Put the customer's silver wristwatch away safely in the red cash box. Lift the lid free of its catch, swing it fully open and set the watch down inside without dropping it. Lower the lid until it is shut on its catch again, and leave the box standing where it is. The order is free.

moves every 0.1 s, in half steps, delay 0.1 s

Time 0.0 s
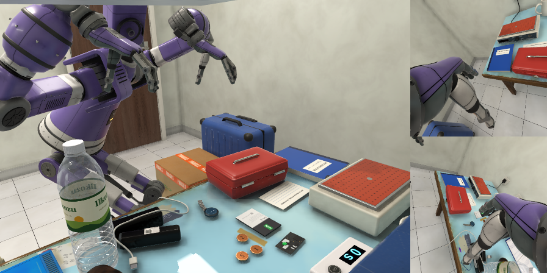C520 R451530426500600500599500486096t515488623i521606624m504606625r487607622e378536415 L504542502500600500401500513096t515512623i521394624m504394625r487393622e492506579

hold
R511506500502500495500t500503501i500498501m500499500r500498500
R528516501505498490500t500508502i500496501m500497500r500496500
R548528504509498484500t500501500i500498500m500499500
R566540506513498476500t500512503i500493502m500494500r500495500
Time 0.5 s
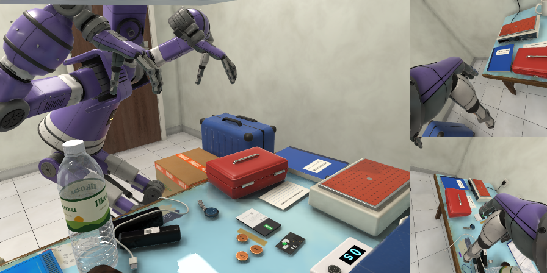C520 R455532426505600502599496487096t515493624i521602625m504604625r488604622e377537416 L504542502500600500401500513096t515512623i521394624m504394625r487393622e492506579

R574548509513498472500t500501500i500497500m500497500r500498500
R577554513513498472500i500498500m500501500r500497500
R576556515513498472500t500507501i500496501m500499501r500496500
R575560520514498469500t500499500i500499500m500497500r500498500
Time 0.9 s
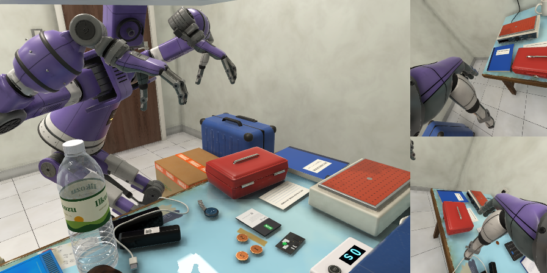C520 R471542429522597512597479488091t515495625i521599626m504603625r488600622e374539417 L504542502500600500401500513096t515512623i521394624m504394625r487393622e492506579

R572562523514498469500t500500499i500497500m500495500r500495500e487504505
R566562525514500469500i500499499m500496500
R564566530514502467500t500505499i500498500m500496500r500495500
R557564533512502468500t500503500i500497500m500495500r500496500
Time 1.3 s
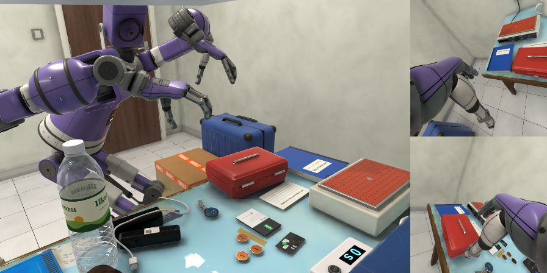C520 R487555434542588521591461485084t515497625i521595626m504597626r488594622e373541418 L504542502500600500401500513096t515512623i521394624m504394625r487393622e492506579

R550560537510502469500t500504500i500496500r500495500
R541552536509502471500t500503500m500495500r500496500
R535548536507502472500i500497500m500495500r500495500
R529546538506502475500t500503500i500497500m500495500r500496500
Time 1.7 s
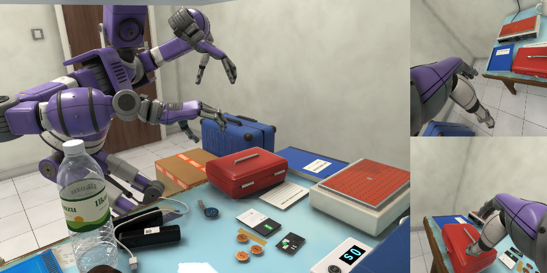C520 R498567442561574526579442480073t515503625i521591626m504591626r488588622e377548417 L504542502500600500401500513096t515512623i521394624m504394625r487393622e492506579

R527544539505504473500t500503500i500497500m500495500
R527544539503508473500t500503500i500497500m500495500r500496500
R527548545501512472500t500503500i500497500m500495500
R526554548499516473500t500503500i500497500
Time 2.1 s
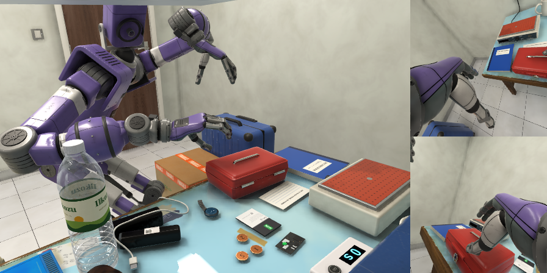C520 R504576450576560524565428475064t515506625i521587626m504584626r488583622e380575426 L504542502500600500401500513096t515512623i521394624m504394625r487393622e492506579

R525558544496522476500t500503500i500497500
R519556536494526483500t500504500i500496500
R511546524495524491500i500499500m500498500
R504530511497516497500t500511499i500495499m500496499e503540571
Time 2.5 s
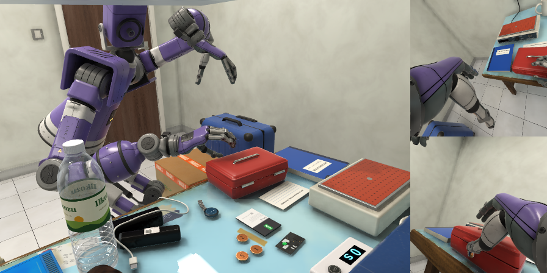C520 R509586456586551510551420469058t515510625i521583626m504583626r488583622e383598447 L504542502500600500401500513096t515512623i521394624m504394625r487393622e492506579

R501516504497508499500t500501500i500499500m500500499
Rm500501500
hold
hold
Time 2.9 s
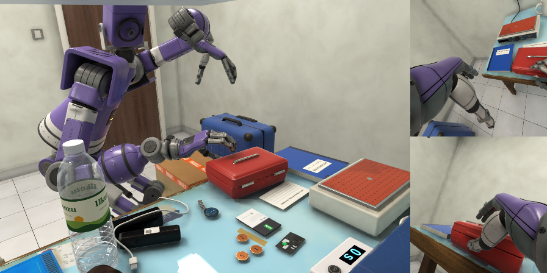C520 R509588457586550505549419467055t515512625i521582626m504582625r488583622e384604457 L504542502500600500401500513096t515512623i521394624m504394625r487393622e492506579

hold
R507504485
R517508470501502502500
R519506470
R513500478
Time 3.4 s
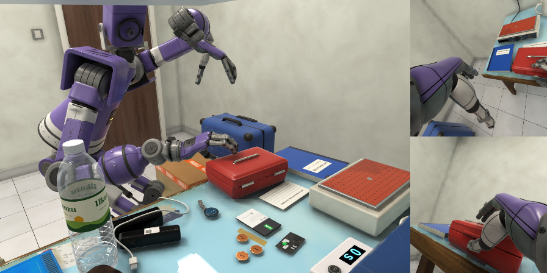C520 R511589454586551504549419467056t515512625i521582626m504582625r488583622e385603455 L504542502500600500401500513096t515512623i521394624m504394625r487393622e492506579

R506494487
R504488494
R502480499
R502470499
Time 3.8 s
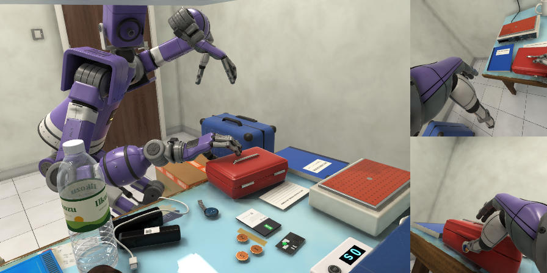C520 R513588451586551504549420466057t516510625i521582626m504582625r488583622e387602452 L504542502500600500401500513096t515512623i521394624m504394625r487393622e492506579

R502456495t500504500
R504446492
R508442487501500502500t500506499
R512440481502502506500t500507499
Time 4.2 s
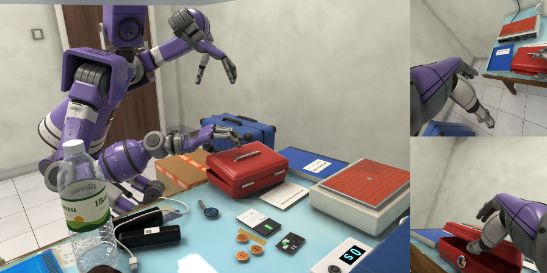C520 R513580450586551504549420466059t515508625i521582626m504582625r488583622e389599446 L504542502500600500401500513096t515512623i521394624m504394625r487393622e492506579

R518442474506504511500
R523444468508506516500t499506500e547438423
R529450462510506522500
R533458456514508527500
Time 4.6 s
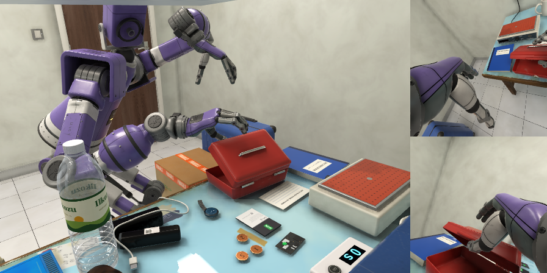C520 R517567444581558504555426461055t516512624i521582626m504582625r488583622e400586429 L504542502500600500401500513096t515512623i521394624m504394625r487393622e492506579

R538468448516510532500
R539476443516510532500t498502500
R537486444515510531500
R536494447515510529500t499501500
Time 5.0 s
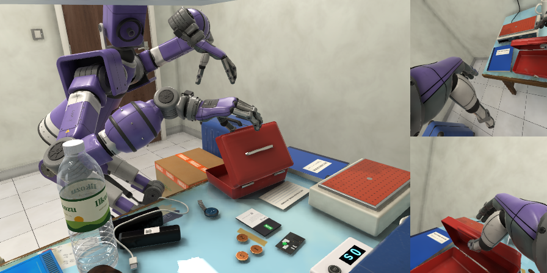C520 R524562435569572507565442451053t515514624i521582626m504582625r488583622e409573420 L504542502500600500401500513096t515512623i521394624m504394625r487393622e492506579

R532498452514508527500t499500500
R525500463514508527500t500499500
R517502477515508529500t500498500
R512504485515510531500t501498500
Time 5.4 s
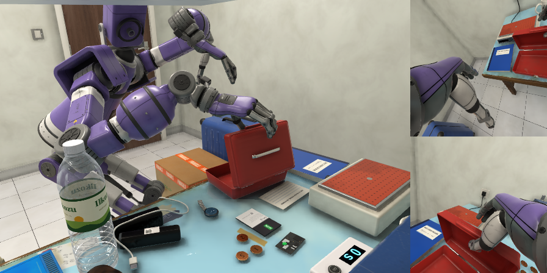C520 R530562425551585512572465440053t514514624i521582626m504582625r488583622e423564417 L504542502500600500401500513096t515512623i521394624m504394625r487393622e492506579

R516506479515510531500t501498500
R523504468513508529500
R522504467511506524500
R519504470509506518500
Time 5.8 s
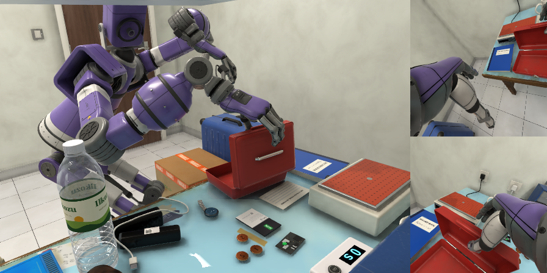C520 R533563420533592519573488433055t515512624i521582626m504582625r488583622e435561420 L504542502500600500401500513096t515512623i521394624m504394625r487393622e492506579

R518500472507506512500
R517490477503502508500
R515464476
R515438476
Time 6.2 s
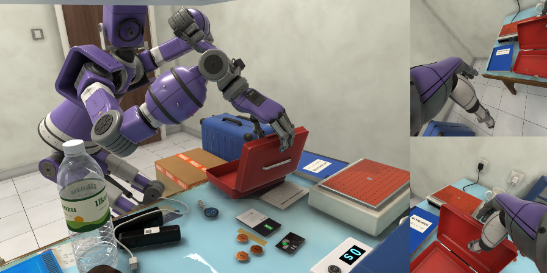C520 R536563415525594523572497431055t515512624i521582626m504582625r488583622e441558422 L504542502500600500401500513096t515512623i521394624m504394625r487393622e492506579

R512438481
R510454486
R504480492
R501492497
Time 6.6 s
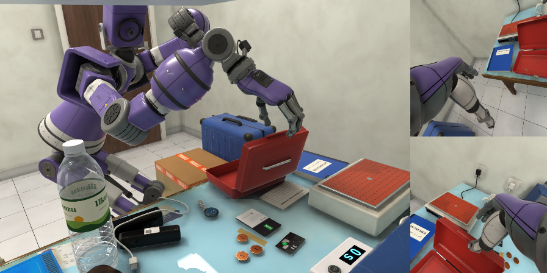C520 R538552411525594523572497431055t515512624i521582626m504582625r488583622e447551424 L504542502500600500401500513096t515512623i521394624m504394625r487393622e492506579

hold
hold
hold
Rt500497501i499504501m500495498r500499500
Rt500490501i498511501m500482489r500484495
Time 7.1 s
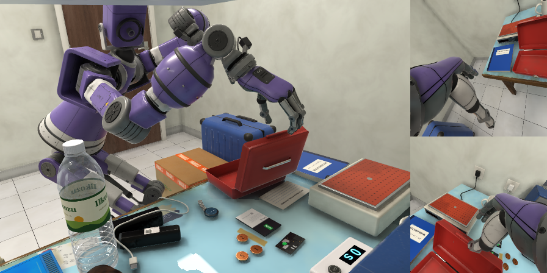C520 R538551411525594523572497431056t515512624i521582626m504582625r488583622e447551424 L504542502500600500401500513096t515512623i521394624m504394625r487393622e492506579

Rt500483500i496518499m501469472r501468480
Rt500481498i495518497m502469461r502462457
Rt500486498m503482463r502475455
Rr501491471
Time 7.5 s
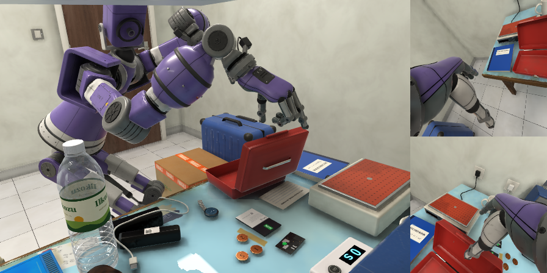C520 R538551411526594523572497431067t515493624i516603625m506547590r489543589e447551424 L504542502500600500401500513096t515512623i521394624m504394625r487393622e492506579

hold
Rm500500497r500500494
R497500499t500502501i500498501
R484504491498494501500t500504501i500496501
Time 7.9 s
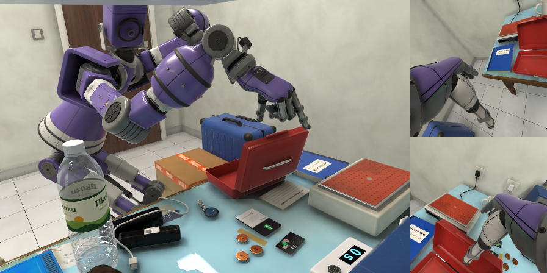C520 R538551411526594523572497431072t515488623i515606624m506544575r490540568e447551424 L504542502500600500401500513096t515512623i521394624m504394625r487393622e492506579

R465510481496488501500t500514504i500486504m500500497r500500497
R447516472496482501500t500504501i500497501m500499500r501500500
R438520469497478503500t500505501i500493501r500501500
R433520467495476504500t501514502i501484502m500500499r500501498
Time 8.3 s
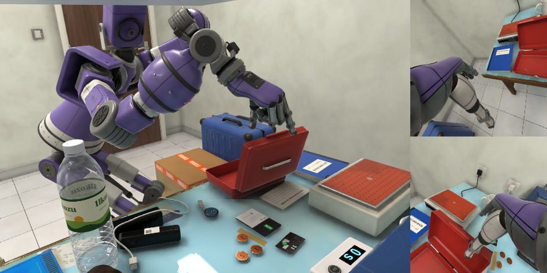C520 R528554406522595523580496440059t515496625i515596627m506543574r490540566e437553419 L504542502500600500401500513096t515512623i521394624m504394625r487393622e492506579

R433520467495476504500t500500499i500501499m500500501r500500501e428496471
R433524469495476504500i500509497
R439528473495476504500t500493498i500511497
R446532479495476504500t500500499i500502498
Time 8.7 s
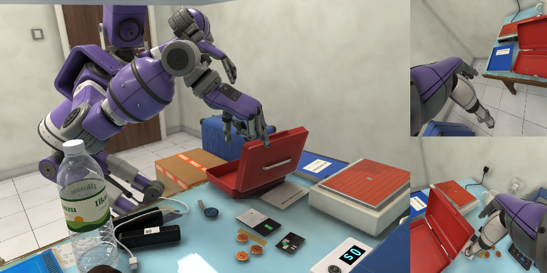C520 R515559400516596522589496455055t515498625i515591628m506543575r490540566e423552414 L504542502500600500401500513096t515512623i521394624m504394625r487393622e492506579

R449538482495476504500t500504500i500499498
R454542489495478504500
R457550494495478504500t500504499i500496492
R465558502495476504500t500504498i500497495
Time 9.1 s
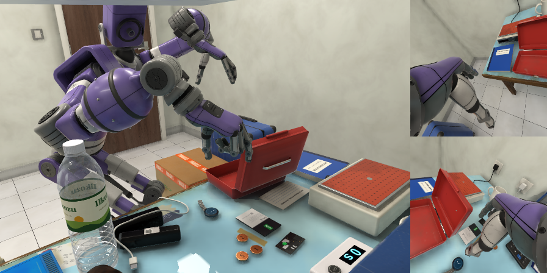C520 R505568397510598520595496470049t515502625i515588624m506543575r490540567e410551412 L504542502500600500401500513096t515512623i521394624m504394625r487393622e492506579

R470564506495476504500t500504496i500496492
R474568510495476504500t500505493i500497494
R477570513495476504500t500504493i500496492
R478572515495478504500t500505492i500497494
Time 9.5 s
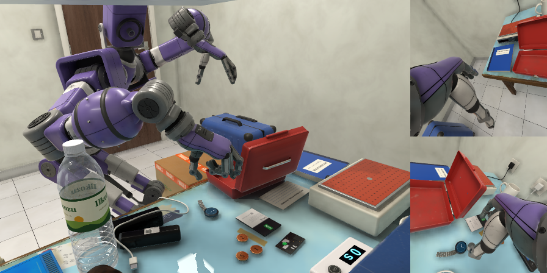C520 R499580398505598517599497486040t515508619i516583616m506543575r490540567e406554412 L504542502500600500401500513096t515512623i521394624m504394625r487393622e492506579

R478570516495478504500t500505491i500497494
R483556512495482504500t500505497i500498500r500500499
R488540509497488503500t500508499i501492498m500500498r500500498
R495520504499494503500t500501500i500499499m500500499r500500499
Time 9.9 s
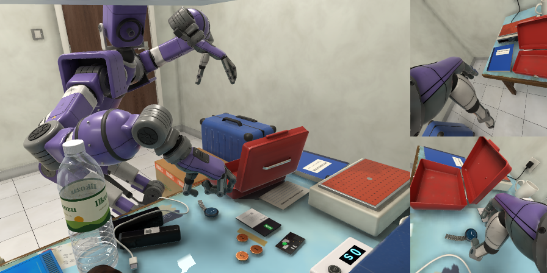C520 R495593401501599514600499500032t515514611i516579611m506543575r490540566e403562414 L504542502500600500401500513096t515512623i521394624m504394625r487393622e492506579

Rt500504499i501495498m500500498r500500499
R500500500t501508496i501493497m500500497r500500497
Rt500498497i499503500m500500501r500500501
R500502500t500496497i499505499
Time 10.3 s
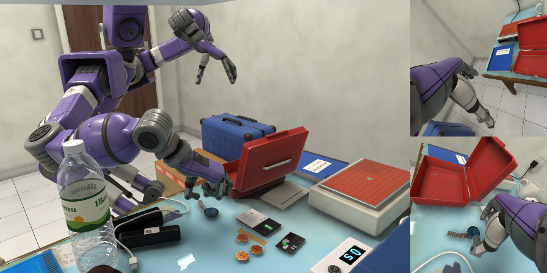C520 R495595402500599514600500502021t516521609i517571608m507543572r490540564e403562415 L504542502500600500401500513096t515512623i521394624m504394625r487393622e492506579

R504514499
R506528500t500500498i500500499
R509536501t500501499
R509536501
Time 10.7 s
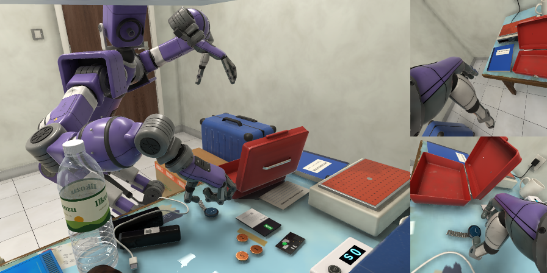C520 R496599402499599514600500502028t516517606i516577607m506543574r490540566e404564415 L504542502500600500401500513096t515512623i521394624m504394625r487393622e492506579

R504532501499500498500
R502528499
R500522500
R500518500
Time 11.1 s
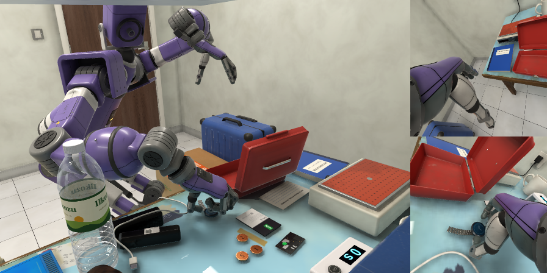C520 R497605401500599514600500502028t516517606i516577607m506543574r490540566e404567416 L504542502500600500401500513096t515512623i521394624m504394625r487393622e492506579

hold
R500506500
Rt500503500i500497500
Rt501505500i501495500
hold
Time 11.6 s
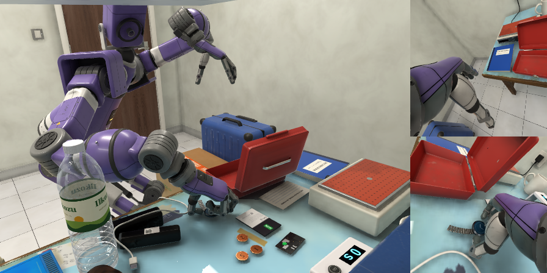C520 R497606401500599514600500502026t516518606i516575607m506543574r490540566e404568417 L504542502500600500401500513096t515512623i521394624m504394625r487393622e492506579

Ri501495500
Ri500495500
Rt500502500i500495500
Rt500498500i499500500
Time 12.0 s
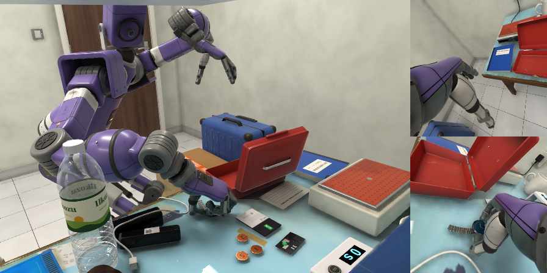C520 R497606401500599514600500502019t517522606i517569607m506543574r490540566e404568417 L504542502500600500401500513096t515512623i521394624m504394625r487393622e492506579

Rt499501500i500499499m500500499r500500499
Rt500504499i501496498m500500497r500500497
Rt500506499i501494498
Rm500500497r500500497
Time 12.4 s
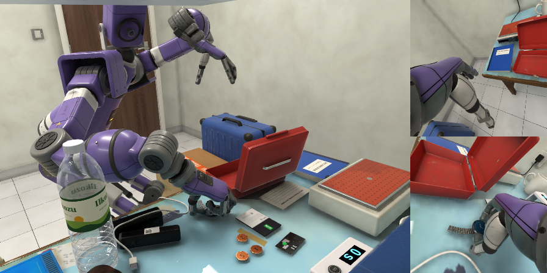C520 R497606401500599514600500502018t517523606i517568607m507543572r490540564e404568417 L504542502500600500401500513096t515512623i521394624m504394625r487393622e492506579

Rt500506499i501492498m500500497r500500497
Rm500500497r500500497
Rm500500497r500500497
Rm500500497r500501497
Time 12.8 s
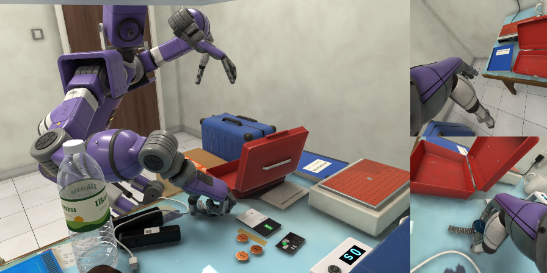C520 R497606401500599514600500502017t517524606i517568608m507543569r490540560e404568417 L504542502500600500401500513096t515512623i521394624m504394625r487393622e492506579

R500502500
R500492500m500500497r500501498
R500478500500498500500
R499448503500494500500
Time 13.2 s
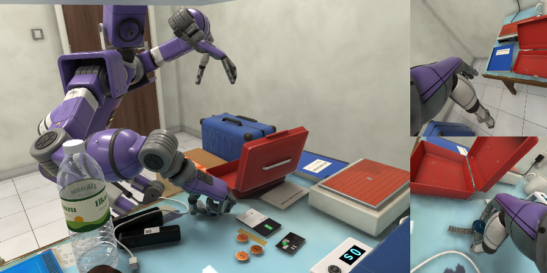C520 R497605401500599514600500502017t517524607i517568608m507543565r490541557e404567417 L504542502500600500401500513096t515512623i521394624m504394625r487393622e492506579

R495428508500490500500m500501498r500501499
R477434532500486500500
R462454560500480500500
R469478584501476502500
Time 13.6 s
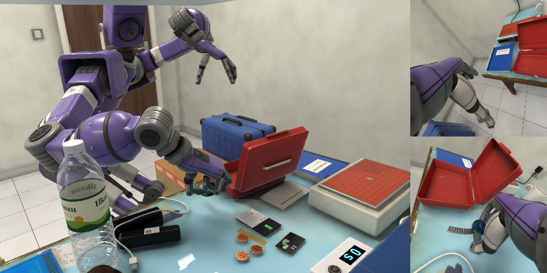C520 R494593406499599513599500510018t517524607i517568608m507544563r490542556e403562415 L504542502500600500401500513096t515512623i521394624m504394625r487393622e492506579

R494492594503472501500
R533498586503472501500
R564498570500476500500e566486493
R581498554500478500500e592508507
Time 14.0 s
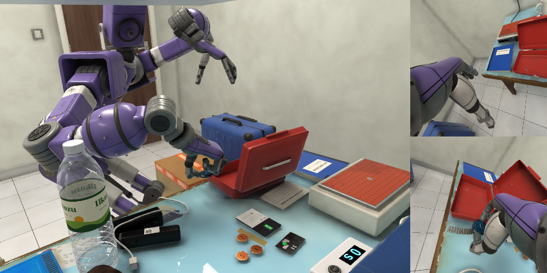C520 R497591425496599513595500530018t517524607i517568608m507544563r490542556e406561414 L504542502500600500401500513096t515512623i521394624m504394625r487393622e492506579

R588498549502480499500
R594498549502480499500
R598500552499478498500
R581516543499480498500
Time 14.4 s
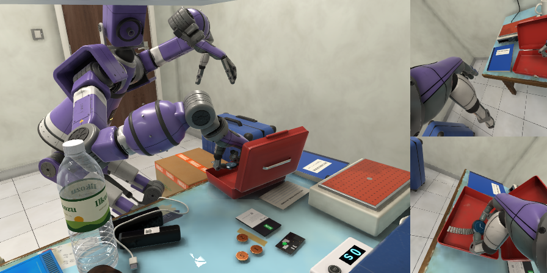C520 R514590434493599513591500543018t517524607i517568608m507544563r490542556e423566418 L504542502500600500401500513096t515512623i521394624m504394625r487393622e492506579

R553542530499486498500
R527562516499492498500
R510562505499496498500
R503548501
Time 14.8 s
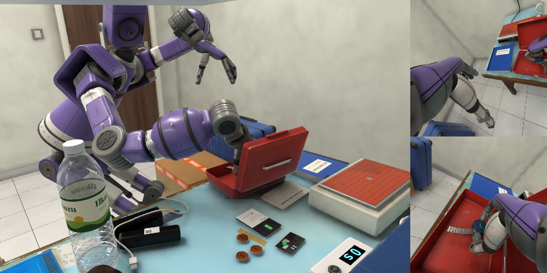C520 R524599439493599512586500551018t517524607i517568608m507544563r490542556e437570425 L504542502500600500401500513096t515512623i521394624m504394625r487393622e492506579

R499532498i501493498m500501500r499501499
R500516500500500500500t500503499i500496499r500501500
R500506500t500499500i500499500m500499500r500499500
Ri500501500m500499500r501499501
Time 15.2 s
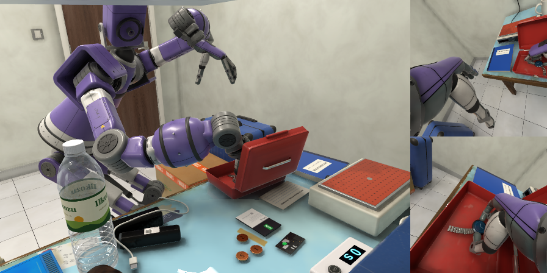C520 R524605439493599512586500551018t517524607i517569608m507545563r490543556e437573427 L504542502500600500401500513096t515512623i521394624m504394625r487393622e492506579

Rt500498500i500502500
Rt500497500i500502500
Rt499496501i499503500
Rt499495500i499506499m500499505r500499504
Rt498495500m500499506r499499505
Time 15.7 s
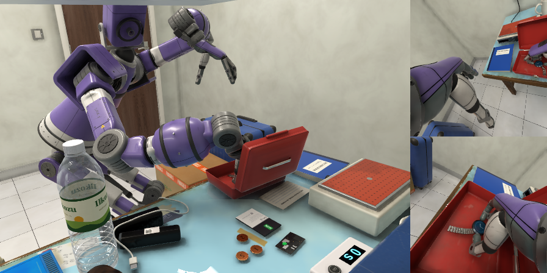C520 R524605439493599512586500551022t516520606i517572608m507544563r491542557e437573427 L504542502500600500401500513096t515512623i521394624m504394625r487393622e492506579

Rt500496500i500503500m500501507r499499505
Rm500501508r500499506
R499490498t500501500i500498500m500500505
R500468500t500504499i500496499m500500501r500500501
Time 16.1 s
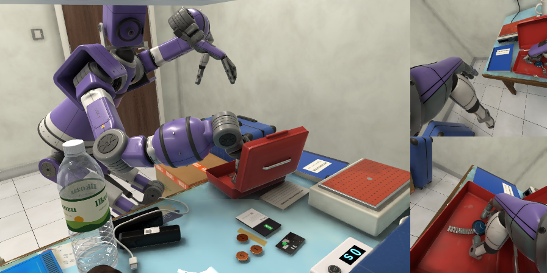C520 R524605439493599512586500551027t516518606i516576607m507544573r490540564e437572427 L504542502500600500401500513096t515512623i521394624m504394625r487393622e492506579

R501438497502504499500t500504499i500497499
R502412493502512499500t501501500i500499500m499500500r499500500
R503398486504520499500t500494503i499506503m500500502r500500501
R505396483504528499500t500495502i500503501r500500502
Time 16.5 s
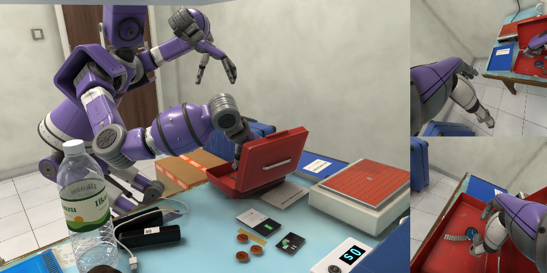C520 R524591438494599513589499546023t516520606i517573607m506544573r490540565e438569425 L504542502500600500401500513096t515512623i521394624m504394625r487393622e492506579

R504400482506532498500t499494503i499506503m500500501
R503400480506532498500t499496503i499504503
R505420483506526498500t499495505i499506506
R505442490504518499500
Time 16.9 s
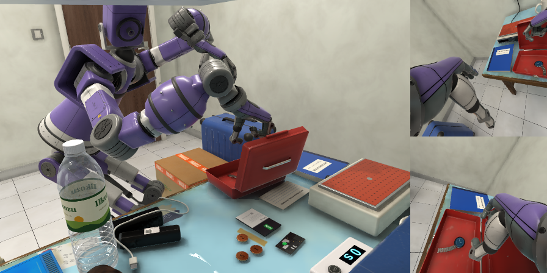C520 R525568434499598518597496524035t515512611i515581612m506544574r490541566e440560422 L504542502500600500401500513096t515512623i521394624m504394625r487393622e492506579

R502470495502510499500
R499488498500504500500
Rt500500501
hold
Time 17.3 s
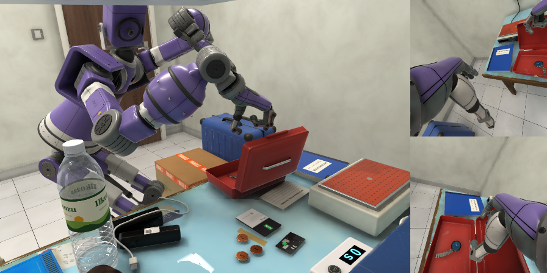C520 R525564434500598519598496520038t515511613i515583615m506544574r490541566e440558422 L504542502500600500401500513096t515512623i521394624m504394625r487393622e492506579

hold
Rt500499501i500502502m500500501
Rt501494506i501507507m499501514r500499505
Rt503487509i503515510m498512534r499503528
Rt500482508i504517507m498542546r498531552
Rt497485503i505513502m499553534r498559547
